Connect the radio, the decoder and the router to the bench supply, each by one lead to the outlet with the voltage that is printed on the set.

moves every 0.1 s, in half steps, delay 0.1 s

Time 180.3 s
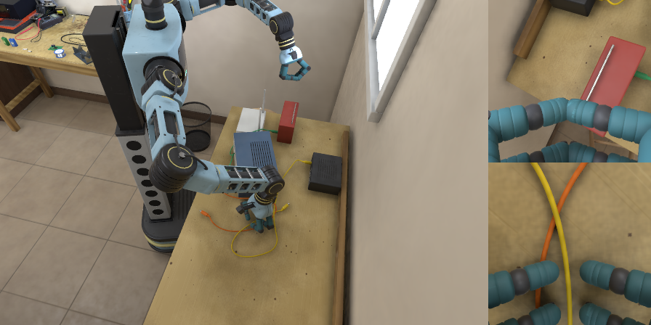C550 R511738381482598490452500588013t519485609i519515609m481515609r481485608e458645366 L554682505535585461407529480000t519503608i519494609m481495607r481504607e488631587

Rt500505500i500495500m500496501r500504501
Rt500505500i500495500m500495501r500504501
Rt500505500i500495500r500504501
Rt500505500i500495500m500495501r500505501
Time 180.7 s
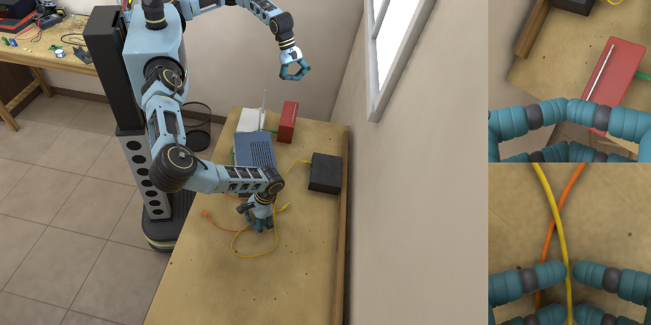C550 R511738381482598490452500588000t519492609i519508609m481509609r481491609e458645366 L554682505535585461407529480000t519503608i519494609m481495607r481504607e488631587

Rt500501500i500498500m500498501r500502501
Rt500504497i500494496m500495497r500505497
Rt500508493i500487490m500489491r500511491
Rt500512489i500482483m500484485r500516485
Rt500512489i500482483m500483484r500517484
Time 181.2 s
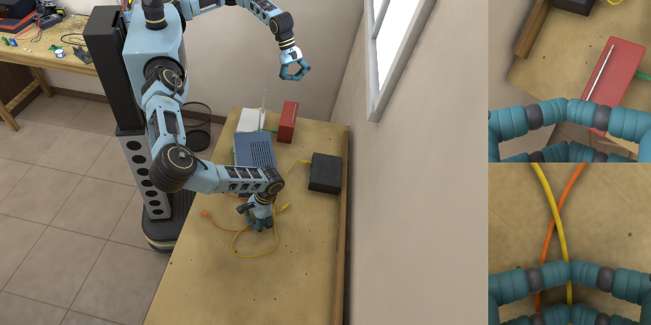C550 R511738381482598490452500588000t519495608i519505609m481506608r481494608e458645366 L555682505535585461407529480000t519503608i519494609m481495607r481504607e488631587

Ri500483483
hold
hold
R497488501
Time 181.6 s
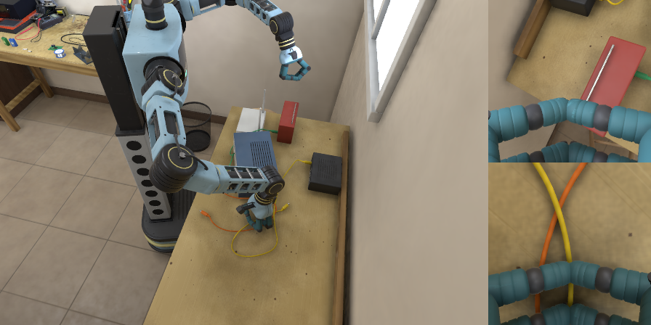C550 R511738381482598490452500588000t519496608i519505608m481506608r481494608e458645366 L555682505535585461407529480000t519503608i519494609m481495607r481504607e488631587

R494478500500502500500
R483474495500506500500
R467476491500512500500
R451482487500518500500
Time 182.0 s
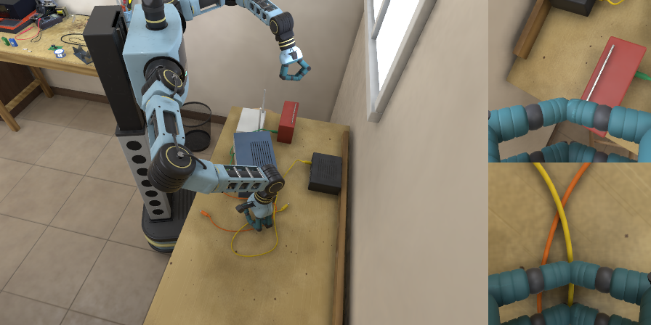C550 R509735380482598491454500589000t519496608i519505608m481506608r481494608e455642365 L555682505535585461406529480000t519503608i519494609m481495607r481504607e488631587

R442486488500524500500
R438492493500530500500
R437496501500534500500
R439498506500536500500
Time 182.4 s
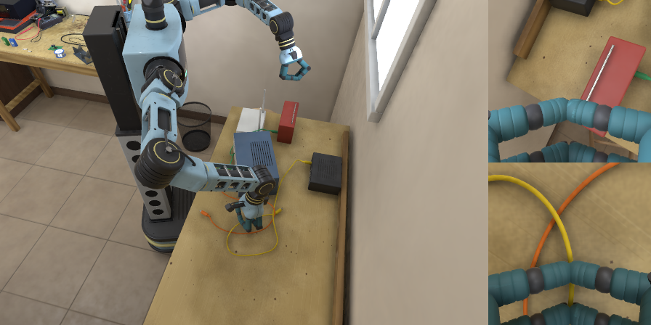C550 R501733379481598493466500594000t519496608i519505608m481506608r481494608e449636364 L554682505535585461407529480000t519503608i519494609m481495607r481504607e488631587

R440500510500536500500e464478498
R445500514500536500500
R446502517500534500500
R447504520502532501500
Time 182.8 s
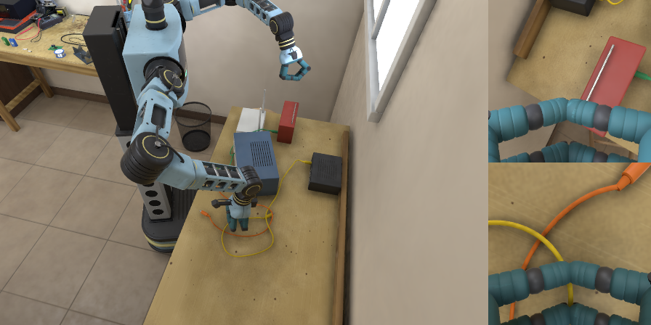C550 R492733380481598497485501599000t519496608i519505608m481506608r481494608e443633364 L555682505535585461406529480000t519503608i519494609m481495607r481504607e488631587

R450506523502532501500
R452506524501530503500
R458504520499528502500
R471502514
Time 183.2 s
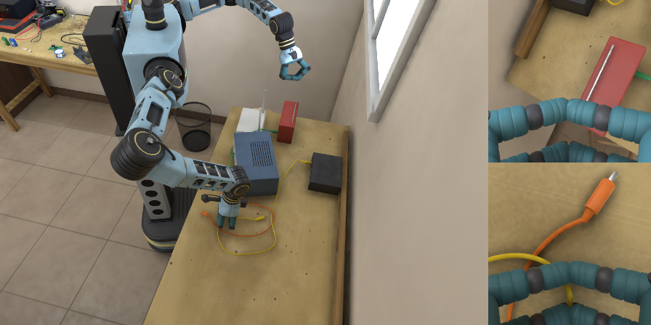C550 R484735384480598500503500600000t519496608i519505608m481506608r481494608e440630365 L555682505535585461407529480000t519503608i519494609m481495607r481504607e488631587

R484500509500510500500
hold
hold
hold
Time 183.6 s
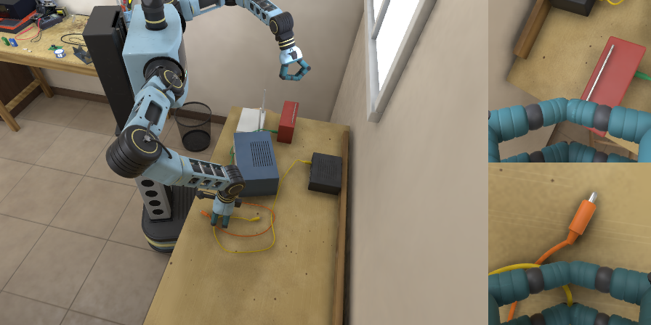C550 R481735385480598502509500600000t519496608i519505608m481506608r481494608e439629365 L555682505535585461407529480000t519503608i519494609m481495607r481504607e488631587

R497504501t500509491i500485485m500485486r500514486
R497506501t500501497i500495494m500495494r500505494
R497508501t500491500i500507499m500507499r500493499
R499506502t500488501i500512501m500511501r500489501
